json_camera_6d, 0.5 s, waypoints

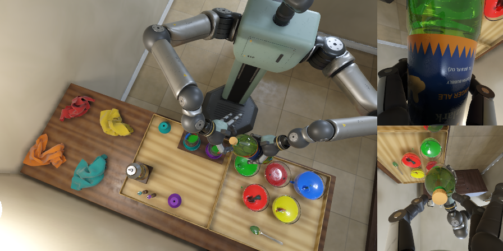R 172 58 814, 68 31 67, 24 -95 19, 48, tips 0 -34 145, 23 103 129, 0 32 147, -23 102 129. L 282 118 945, -55 30 78, -2 93 -37, 81, tips 0 50 148, 23 -50 147, 0 -49 147, -23 -47 147. Base. Camera 1232, -1 -27 -96
{"right": {"position": [0.172, 0.058, 0.814], "rotation": [-0.696, -0.031, 0.718, 0.242, -0.951, 0.194], "gripper": 0.048, "thumb": [0.000, -0.034, 0.145], "index": [0.023, 0.103, 0.129], "middle": [0.000, 0.032, 0.147], "ring": [-0.023, 0.102, 0.129]}, "left": {"position": [0.282, 0.118, 0.945], "rotation": [0.837, 0.217, 0.502, -0.019, 0.929, -0.370], "gripper": 0.081, "thumb": [0.000, 0.050, 0.148], "index": [0.023, -0.050, 0.147], "middle": [0.000, -0.049, 0.147], "ring": [-0.023, -0.047, 0.147]}, "base": [0.000, 0.000, 0.000]}

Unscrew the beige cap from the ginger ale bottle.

{"right": {"position": [0.172, 0.058, 0.813], "rotation": [-0.246, -0.764, 0.597, 0.695, -0.568, -0.441], "gripper": 0.049, "thumb": [0.000, -0.035, 0.145], "index": [0.023, 0.102, 0.129], "middle": [0.000, 0.032, 0.147], "ring": [-0.023, 0.102, 0.130]}, "left": {"position": [0.284, 0.115, 0.939], "rotation": [0.843, 0.215, 0.493, -0.020, 0.929, -0.370], "gripper": 0.066, "thumb": [0.000, 0.018, 0.146], "index": [0.023, -0.028, 0.145], "middle": [0.000, -0.026, 0.145], "ring": [-0.023, -0.024, 0.145]}, "base": [0.000, 0.000, 0.000]}
